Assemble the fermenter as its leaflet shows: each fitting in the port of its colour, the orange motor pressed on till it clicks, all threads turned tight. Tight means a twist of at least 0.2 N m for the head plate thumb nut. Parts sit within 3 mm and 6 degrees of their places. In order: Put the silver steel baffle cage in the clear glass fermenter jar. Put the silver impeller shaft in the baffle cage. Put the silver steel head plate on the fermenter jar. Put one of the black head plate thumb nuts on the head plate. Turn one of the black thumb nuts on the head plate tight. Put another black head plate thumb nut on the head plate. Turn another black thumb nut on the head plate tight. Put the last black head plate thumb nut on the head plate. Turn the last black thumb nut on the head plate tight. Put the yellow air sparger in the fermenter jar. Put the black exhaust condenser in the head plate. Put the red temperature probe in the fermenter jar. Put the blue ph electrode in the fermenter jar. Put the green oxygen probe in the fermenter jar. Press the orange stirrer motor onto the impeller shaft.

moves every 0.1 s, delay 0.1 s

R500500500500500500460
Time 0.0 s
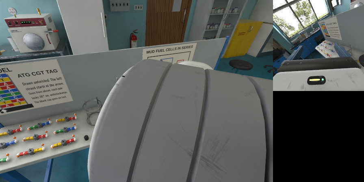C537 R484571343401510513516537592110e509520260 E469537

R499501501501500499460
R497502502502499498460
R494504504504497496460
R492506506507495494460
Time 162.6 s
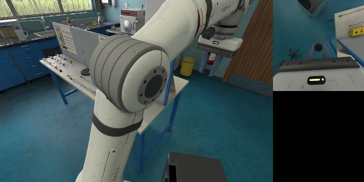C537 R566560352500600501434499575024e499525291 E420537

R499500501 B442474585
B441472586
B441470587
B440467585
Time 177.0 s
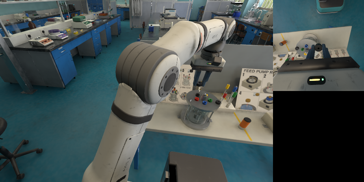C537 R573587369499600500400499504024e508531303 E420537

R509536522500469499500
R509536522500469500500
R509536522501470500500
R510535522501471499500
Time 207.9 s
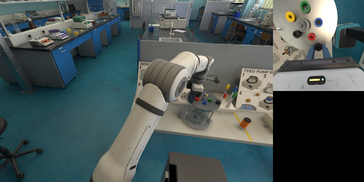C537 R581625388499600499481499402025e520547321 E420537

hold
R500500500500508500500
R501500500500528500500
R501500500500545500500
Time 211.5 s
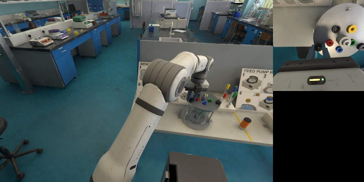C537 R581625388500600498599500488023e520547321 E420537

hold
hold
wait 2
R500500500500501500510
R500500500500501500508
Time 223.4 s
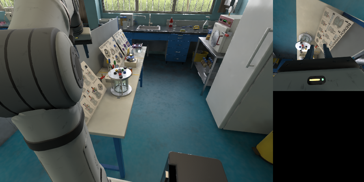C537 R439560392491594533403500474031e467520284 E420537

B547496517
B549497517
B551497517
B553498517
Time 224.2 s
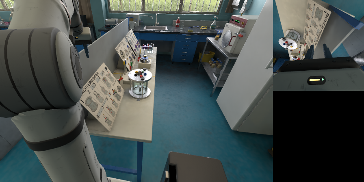C537 R439560392491594533403500474031e467520284 E420537

B560502515
B561502515
B562502513
B563503512
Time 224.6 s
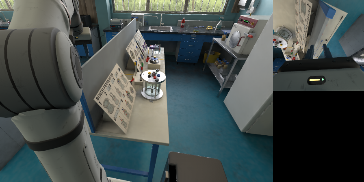C537 R439560392491594533403500474031e466520284 E420537

B563503510
B563503508
B563503506
B562503504
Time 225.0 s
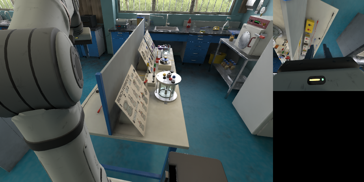C537 R439560392491594533403500474031e466520284 E420537

B562503502
B561503500
B560503497
B559503496
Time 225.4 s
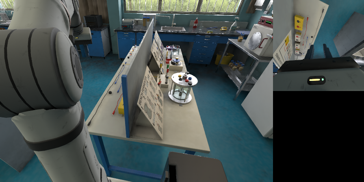C537 R439560392491594533403500474031e467520284 E420537

B558502495
B557502494
B555502494
B553502494
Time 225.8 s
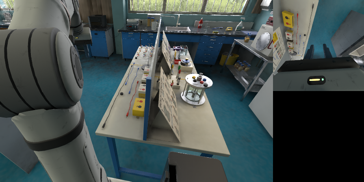C537 R439560392491594533403500474031e467520284 E420537

B551501493
B549501493
B546501493
B544501493
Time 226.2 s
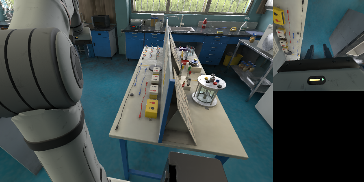C537 R439560392491594533403500474031e468520284 E420537

B542501493
B539500493
B535500493
B532500493
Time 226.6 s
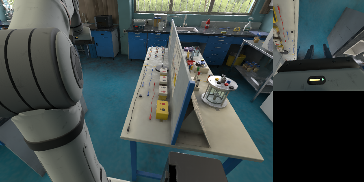C537 R439560392491594533403500474031e468520284 E420537

B530500492
B527500492
B523500492
B520499492
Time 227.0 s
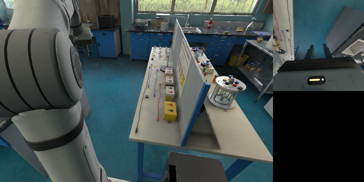C537 R439560392491594533403500474031e469520284 E420537

B517499492
B513499492
B509499492
B506499493
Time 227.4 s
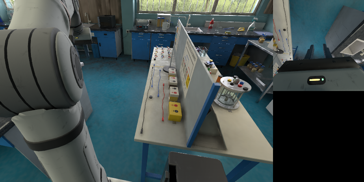C537 R439560392491594533403500474031e470520283 E420537

hold
B503499490
B507499484
B512498474
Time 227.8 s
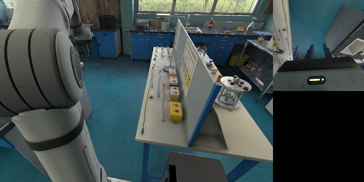C537 R439560392491594533403500474031e469520284 E420537

R499501501 B517499464
B523498453
B528498441
R499500501 B532498430
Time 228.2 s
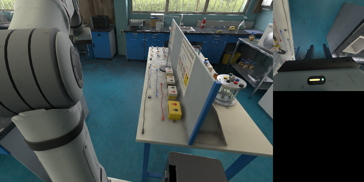C537 R439560392491594533403500474031e468520284 E420537

B536497419
R502499500 B541495407
B544495400
B546495396
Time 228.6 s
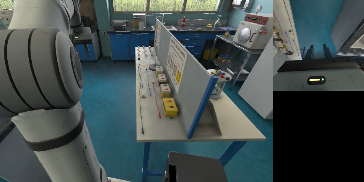C537 R439560392491594533403500474031e468520284 E420537

B548493390
B551491386
B551493386
B552491384
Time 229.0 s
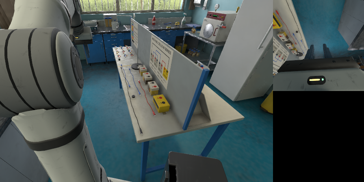C537 R440560392491594533403500474031e468520284 E420537

B554487389
B550492397
B548491399
B552484416
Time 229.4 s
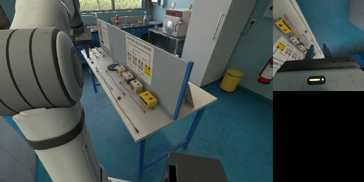C537 R440559392491594533403500474031e467520287 E420537

B548487426
B543491434
R505494493 B542487442
R495505507 B538487443
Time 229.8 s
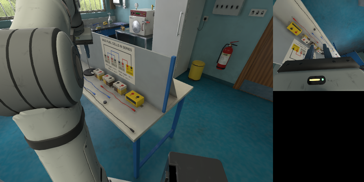C537 R439558392490594534403500474031e467520286 E420537

B532490447
B529487454
B525486462
B518487469
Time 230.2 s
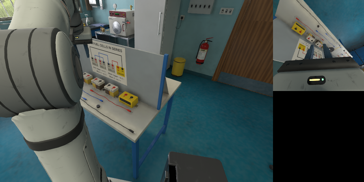C537 R439560392491594533403500474031e469520284 E420537

R502497496 B513486478
B507485491
R498502501 B502485499
hold
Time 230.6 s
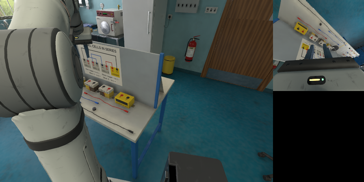C537 R439560392491594533403500474031e470520283 E420537

R501499499
hold
hold
hold
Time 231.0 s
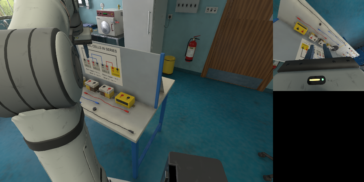C537 R439560392491594533403500474031e470520283 E420537

hold
hold
R499508502499502500511 B500500500
R497518505498505500500
R493532510496509500500
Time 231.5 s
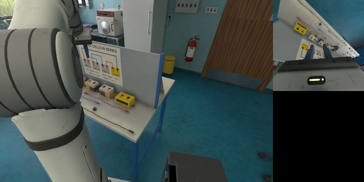C537 R439562392491594532403500476034e469520285 E420537

R495540512495512501500
R494547514494513501500
R491550515493514501500
R491551515493514501500
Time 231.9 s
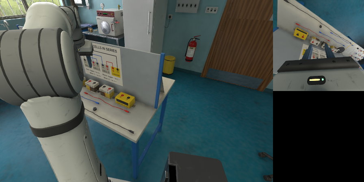C537 R436579397496596526400498493042e466522294 E420537

R493550515494515501500
R492550515494515501500
R491550514493514501500
R491550514493514501500
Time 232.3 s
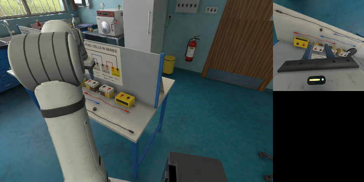C537 R432601403499598517401497515042e461527308 E420537

R492550515494514501500
R492550515494514501500
R491550515494514501500
R491551513494514501500
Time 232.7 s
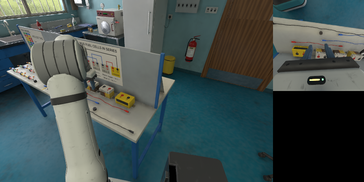C537 R429622409501600508406498535042e456536322 E420537

R493551512495512501500
R496550508497508501500
R498548505498504501500
R499543501
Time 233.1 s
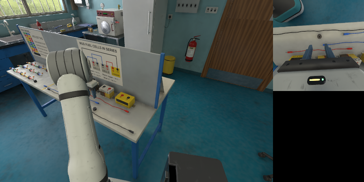C537 R426643413501600501413500548042e452545334 E420537

R500537500500501500500
R500527500
R500518500
R500511500
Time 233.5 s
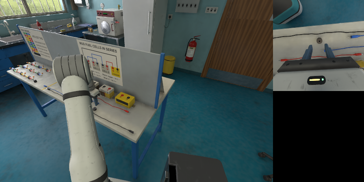C537 R426657414501600501413500550042e451550338 E420537

R500507500
hold
R500501500
hold
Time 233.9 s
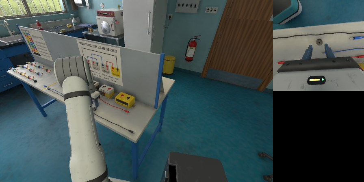C537 R426660414500600501413500549042e451551339 E420537

R500500500
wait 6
R499506500
R497513500500500500495
R497517500
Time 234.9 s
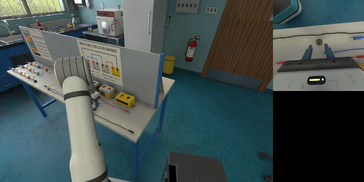C537 R426663414500600501413500549042e450552340 E420537

R498517500
R499515500
R500511500
R500507500
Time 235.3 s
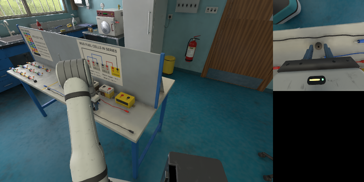C537 R425669414500600501413500549037e449555342 E420537

R500504500
hold
R500501500
hold
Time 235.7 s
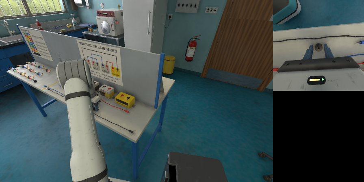C537 R425670414500600501413500549037e449555342 E420537

hold
hold
R500499499500500500495
R499499499501500500477
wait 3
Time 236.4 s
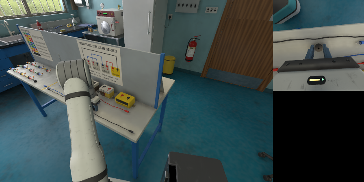C537 R425670414500600502413500549025e449555342 E420537

R501498500
R500490500
R500480500
R500465500
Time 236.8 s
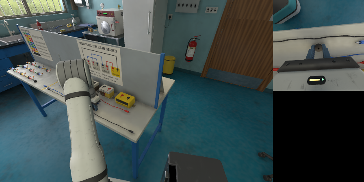C537 R425667414500600502413500549025e449553340 E420537

R500453500
R501446499
R502445498499499500500
R509446493499497500500
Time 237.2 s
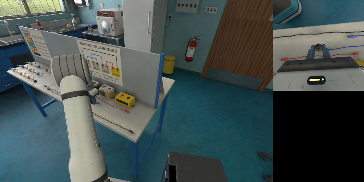C537 R425648414500600502413499549025e452545333 E420537

R516449488500496500500
R524453482500495500500
R528457479499494499500
R531458478499493499500
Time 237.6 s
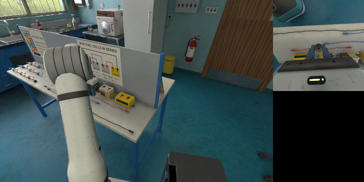C537 R433627408500600502410499544025e459535321 E420537

R531458477500493500500
R531458477500493500500
R530458477500493500500
R530459478500493499500
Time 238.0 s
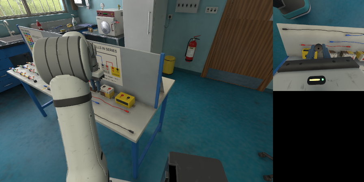C537 R445609399500600502406499534025e466527307 E420537

R531458477500493499500
R531458477499493499500
R530459478499493500500
R530459478500493500500
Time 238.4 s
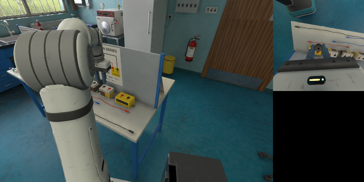C537 R458592389500600502403500525025e471522295 E420537

R531458478500493499500
R530458477500493499500
R529460479499493499500
R526464481499494500500
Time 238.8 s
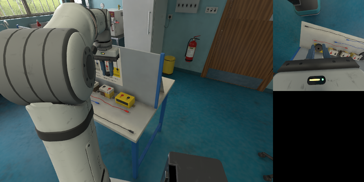C537 R471574379500600502401499515025e474520284 E420537

R523469484500495500500
R518477488500496499500
R513483491500497499500
R507490495
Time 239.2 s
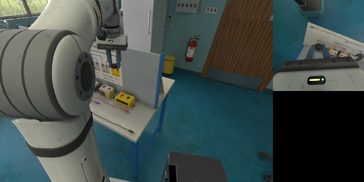C537 R480562373500600502400500508025e474520280 E420537

R504494497
R502497498
R501498499500499500500
hold
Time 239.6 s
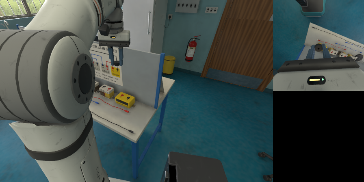C537 R481560372500600501400500507025e475520279 E420537

hold
hold
B499500502
B495500507
B489500517
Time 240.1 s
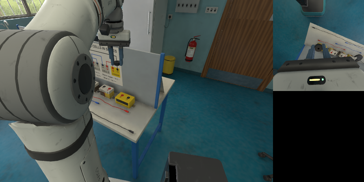C537 R481560372500600501400500506025e475520279 E420537

B483499530
B477499542
R499500500 B472498553
B467498562
